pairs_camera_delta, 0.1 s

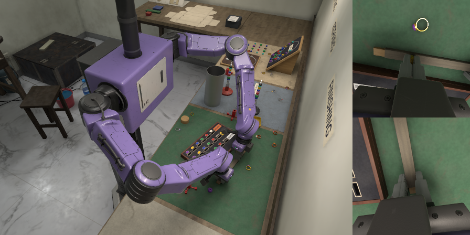R 197 266 1026, 18 55 82, 76 45 -47, 19. L 288 180 1089, 1 71 71, -65 54 -53, 6. Base. Camera 930, -1 -71 -70

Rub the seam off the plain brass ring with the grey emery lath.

R: position x=+0 y=+1 z=-1 rotation rx=-0.1 ry=-0.1 rz=+0.1 grip=-19 | L: position x=-16 y=+17 z=-14 rotation rx=+3.7 ry=-3.0 rz=+3.0 grip=-6 | base forward=+0 left=+0 turn_left=+0.0
